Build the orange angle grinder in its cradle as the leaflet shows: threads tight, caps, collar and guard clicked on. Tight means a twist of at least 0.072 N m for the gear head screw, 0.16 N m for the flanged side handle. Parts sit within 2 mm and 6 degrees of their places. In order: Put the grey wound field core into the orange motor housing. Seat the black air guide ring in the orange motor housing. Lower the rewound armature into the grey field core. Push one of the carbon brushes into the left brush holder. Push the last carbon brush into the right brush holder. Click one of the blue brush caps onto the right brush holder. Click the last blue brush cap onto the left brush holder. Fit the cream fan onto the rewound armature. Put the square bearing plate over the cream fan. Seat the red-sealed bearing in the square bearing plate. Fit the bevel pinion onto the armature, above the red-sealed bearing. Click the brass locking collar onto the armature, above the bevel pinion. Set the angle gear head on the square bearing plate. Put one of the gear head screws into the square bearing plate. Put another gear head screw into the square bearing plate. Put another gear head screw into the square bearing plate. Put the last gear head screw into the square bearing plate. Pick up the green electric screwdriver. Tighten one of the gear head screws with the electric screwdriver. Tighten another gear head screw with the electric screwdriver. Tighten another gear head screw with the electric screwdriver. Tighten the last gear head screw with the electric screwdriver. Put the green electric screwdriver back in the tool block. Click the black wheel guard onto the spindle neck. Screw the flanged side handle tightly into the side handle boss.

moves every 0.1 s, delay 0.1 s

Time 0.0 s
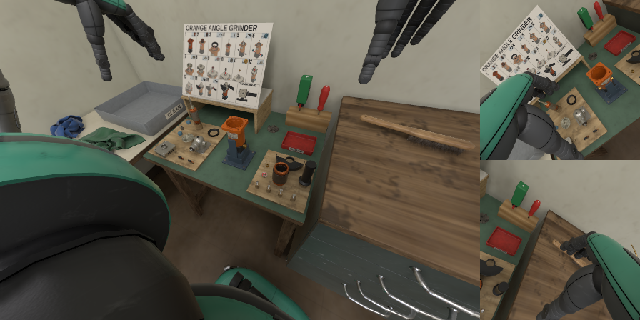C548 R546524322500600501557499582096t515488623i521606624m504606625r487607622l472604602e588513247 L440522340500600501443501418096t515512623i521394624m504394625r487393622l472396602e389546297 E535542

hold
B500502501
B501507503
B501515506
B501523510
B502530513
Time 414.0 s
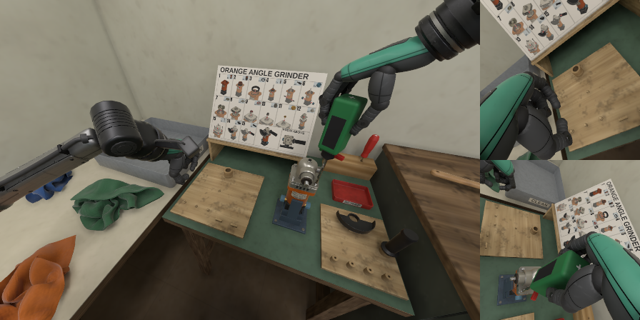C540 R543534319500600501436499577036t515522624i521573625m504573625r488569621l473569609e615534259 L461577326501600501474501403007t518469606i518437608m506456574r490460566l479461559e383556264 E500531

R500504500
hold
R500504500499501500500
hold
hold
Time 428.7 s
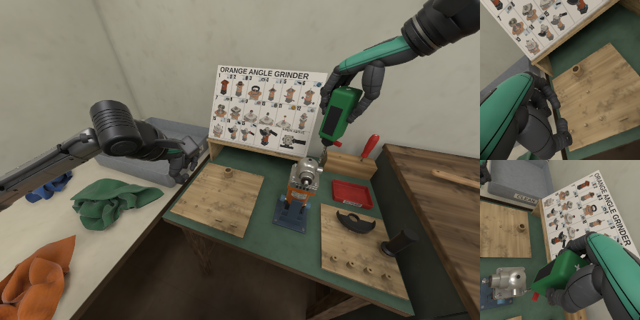C540 R548534331499600502440498580036t515522624i521573625m505573625r488568622l473569609e613535263 L461577326501600501474501403007t518469606i518437608m506456574r490460566l479461559e383556264 E500531

hold
R500504501
hold
hold
R501505500
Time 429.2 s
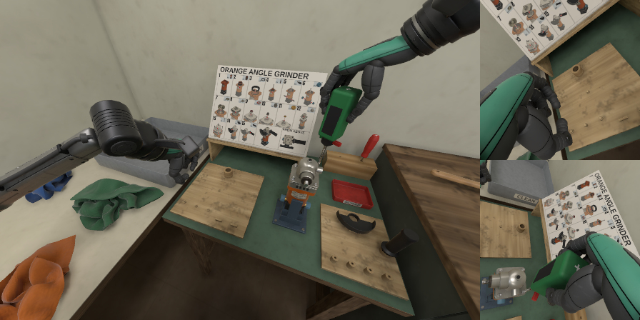C540 R548534332499600502440498580036t515522624i521573625m505573625r488568622l473569609e613535263 L461577326501600501474501403007t518469606i518437608m506456574r490460566l479461559e383556264 E500531

hold
hold
R501504500499501499500
hold
R500505500
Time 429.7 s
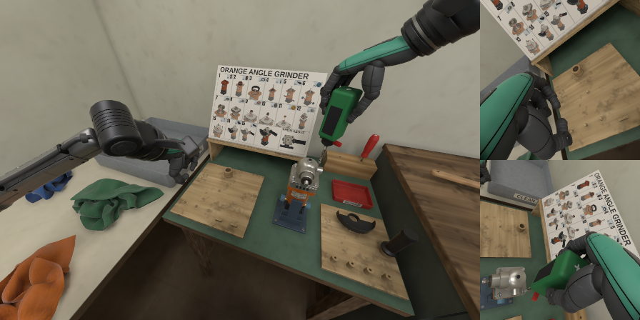C540 R548534331499600502440498580036t515522624i521573625m505573625r488568622l473569609e613535263 L461577326501600501474501403007t518469606i518437608m506456574r490460566l479461559e383556264 E500531

hold
hold
hold
hold
hold
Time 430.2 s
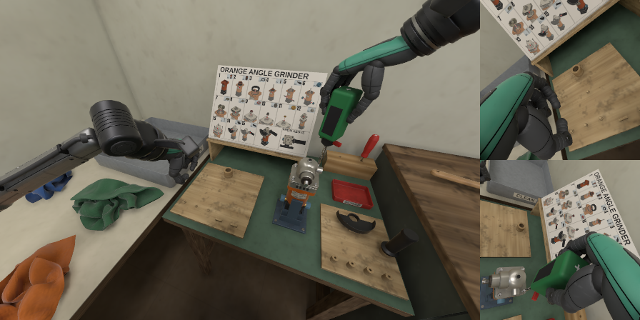C540 R548534331500600502441498580036t515522624i521573625m505573625r488568622l473569609e613535263 L461577326501600501474501403007t518469606i518437608m506456574r490460566l479461559e383556264 E500531

R501505501499501500500
hold
hold
hold
hold
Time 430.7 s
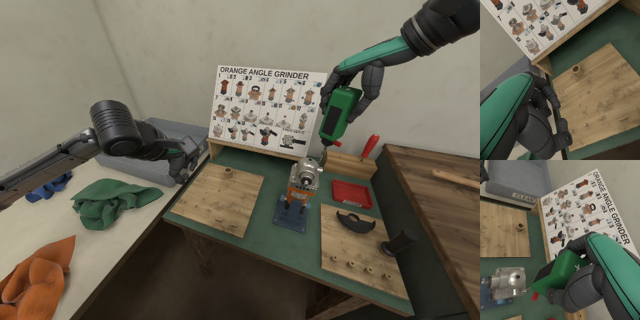C540 R548534332499600502441498581036t515522624i521573625m505573625r488568622l473569609e613535263 L461577326501600501474501403007t518469606i518437608m506456574r490460566l479461559e383556264 E500531

hold
hold
R501504500
hold
hold
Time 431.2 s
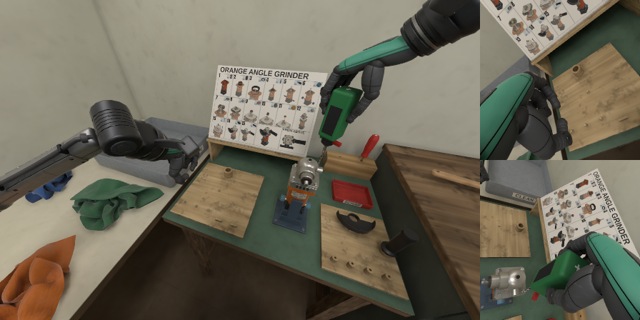C540 R548534331499600502441498581036t515522624i521573625m505573625r488568622l473569609e613535263 L461577326501600501474501403007t518469606i518437608m506456574r490460566l479461559e383556264 E500531

R500505500499501500500
hold
hold
R501505501
hold
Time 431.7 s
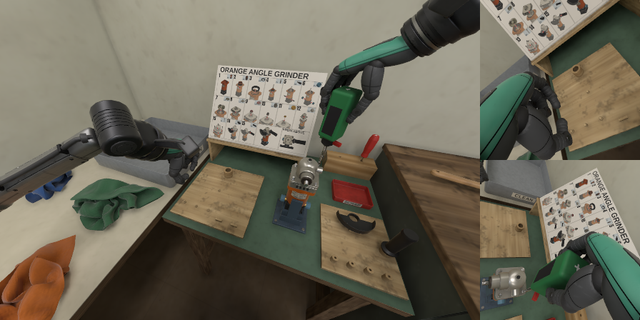C540 R548534331499600502442498581036t515522624i521573625m505573625r488568622l473569609e613535263 L461577326501600501474501403007t518469606i518437608m506456574r490460566l479461559e383556264 E500531

hold
hold
R501504500
hold
hold
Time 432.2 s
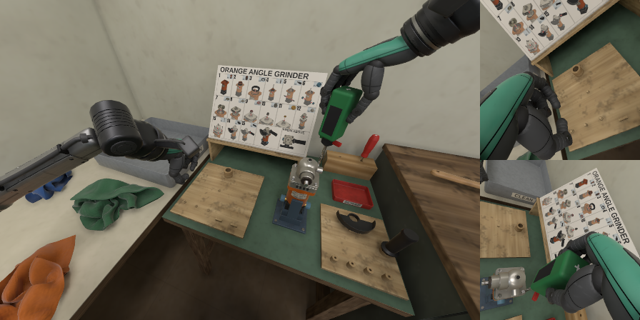C540 R548534331499600502442498581036t515522624i521573625m505573625r488568622l473569609e613535263 L461577326501600501474501403007t518469606i518437608m506456574r490460566l479461559e383556264 E500531

R501505501
R500505501499501500500
hold
hold
R501504500
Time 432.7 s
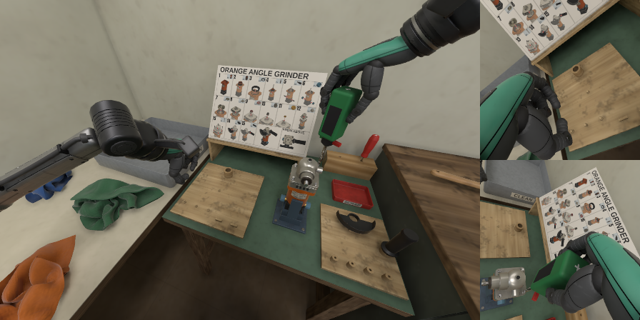C540 R548534332499600502443498582036t515522624i521573625m505573625r488568622l473569609e613535263 L461577326501600501474501403007t518469606i518437608m506456574r490460566l479461559e383556264 E500531

R501505500
hold
hold
hold
R501504501
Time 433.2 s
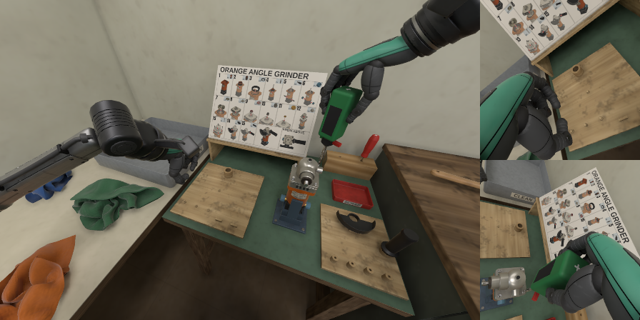C540 R548534331499600502443497582036t515522624i521573625m505573625r488568622l473569609e613535263 L461577326501600501474501403007t518469606i518437608m506456574r490460566l479461559e383556264 E500531

hold
R501505500499501500500
hold
hold
hold
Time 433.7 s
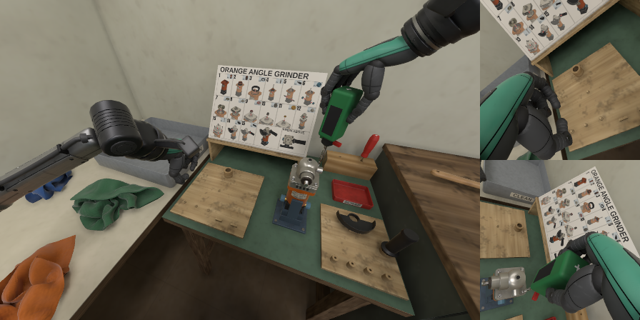C540 R548534331499600502443497582036t515522624i521573625m505573625r488568622l473569609e613535263 L461577326501600501474501403007t518469606i518437608m506456574r490460566l479461559e383556264 E500531

hold
hold
hold
hold
R500504501499501499500
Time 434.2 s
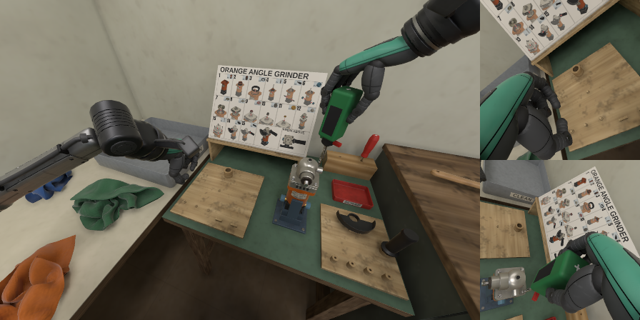C540 R548534331499600502443497582036t515522624i521573625m505573625r488568622l473569609e613535263 L461577326501600501474501403007t518469606i518437608m506456574r490460566l479461559e383556264 E500531

hold
R501505501
R501505500
hold
Rt504535487m499489497
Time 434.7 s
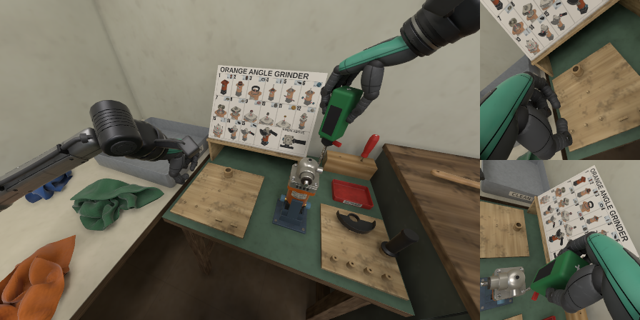C540 R548534332499600502444498583036t515522624i521573625m505573625r488568622l473569609e613535263 L461577326501600501474501403007t518469606i518437608m506456574r490460566l479461559e383556264 E500531

hold
hold
hold
hold
hold
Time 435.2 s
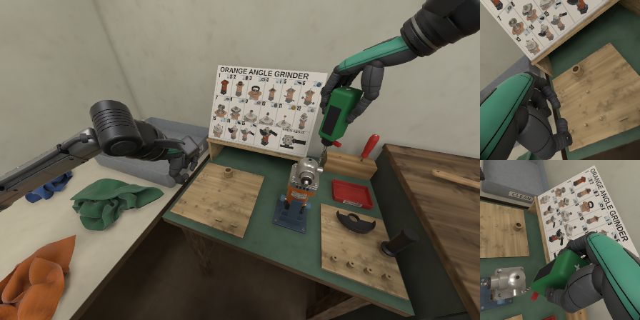C540 R548534331499600502444498583036t517522624i521573625m503573625r488568622l473569609e613535263 L461577326501600501474501403007t518469606i518437608m506456574r490460566l479461559e383556264 E500531

hold
Rt501535487i499478493
hold
hold
hold
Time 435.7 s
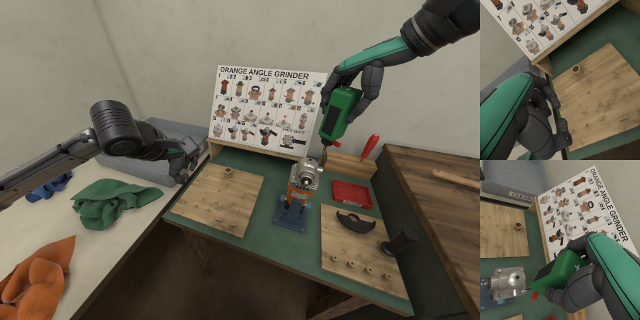C540 R548534331499600502444498583036t516522624i520573625m503573625r488568622l473569609e613535263 L461577326501600501474501403007t518469606i518437608m506456574r490460566l479461559e383556264 E500531

R500504500499501500500
hold
R501505501
hold
hold
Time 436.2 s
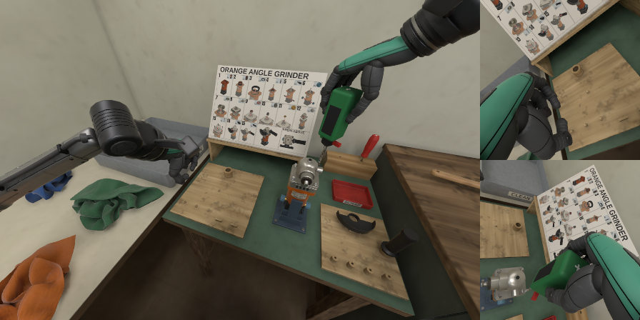C540 R548534331499600502445498583036t516522624i520573625m503573625r488568622l473569609e613535263 L461577326501600501474501403007t518469606i518437608m506456574r490460566l479461559e383556264 E500531

R500505500
Rt500535488
hold
hold
hold
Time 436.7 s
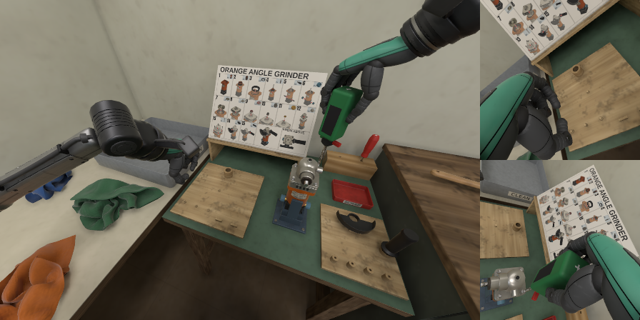C540 R548534332499600502445497583036t515522624i520573625m503573625r488568622l473569609e613535263 L461577326501600501474501403007t518469606i518437608m506456574r490460566l479461559e383556264 E500531

R501504500499501500500
hold
R500505501
hold
hold
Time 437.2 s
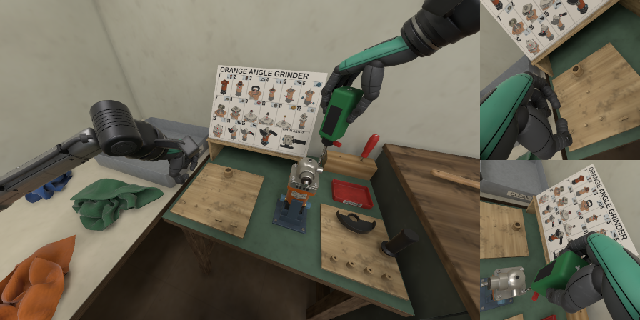C540 R548534331499600502446497584036t515522624i520572625m503573625r488568622l473569609e613535263 L461577326501600501474501403007t518469606i518437608m506456574r490460566l479461559e383556264 E500531

R501504500
hold
R501505500
hold
hold
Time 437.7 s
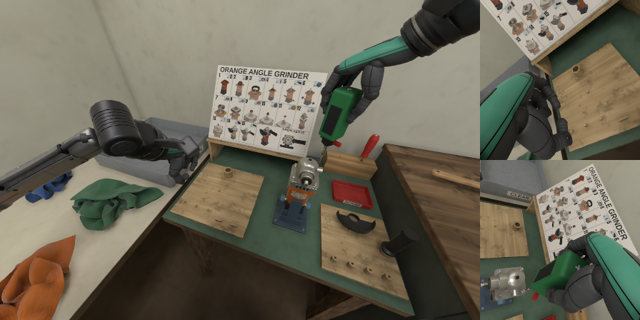C540 R548534331499600502446497584036t515522624i520572625m503573625r488568622l473569609e613535263 L461577326501600501474501403007t518469606i518437608m506456574r490460566l479461559e383556264 E500531

R500504501
R500505501499501500500
hold
hold
hold
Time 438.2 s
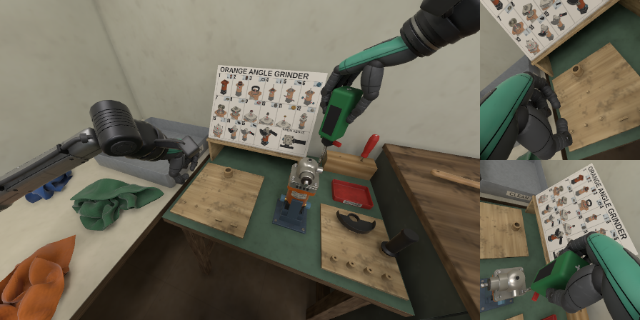C540 R548534331499600502446497584036t515522624i520572625m503573625r488568622l473569609e613535263 L461577326501600501474501403007t518469606i518437608m506456574r490460566l479461559e383556264 E500531

hold
R501504501
hold
R500505500
hold
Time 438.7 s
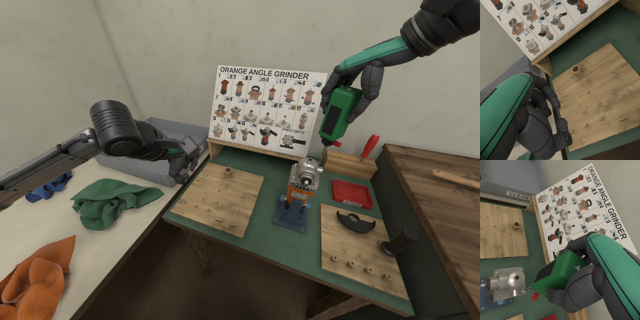C540 R548534332499600502446498584036t515522624i520572625m503573625r488568622l473569609e613535263 L461577326501600501474501403007t518469606i518437608m506456574r490460566l479461559e383556264 E500531

hold
R501504501
R501504501499501500500
hold
R500505500
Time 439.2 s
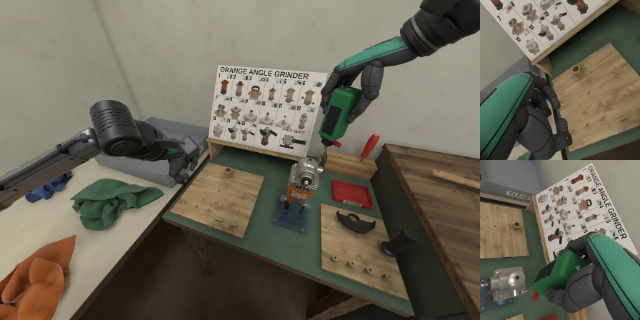C540 R548534331499600502447498585036t515522624i520572625m503573625r488568622l473569609e613535263 L461577326501600501474501403007t518469606i518437608m506456574r490460566l479461559e383556264 E500531

hold
hold
hold
hold
hold
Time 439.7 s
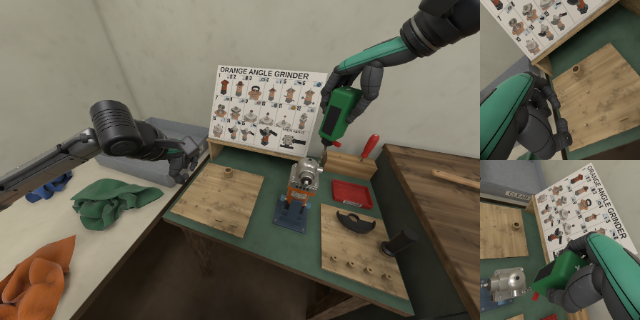C540 R548534331499600502447497585036t515522624i520572625m503573625r488568622l473569609e613535263 L461577326501600501474501403007t518469606i518437608m506456574r490460566l479461559e383556264 E500531

hold
R501504501t501535487i500479494m501490498r500496499
R501504501499501500500
hold
R500505500
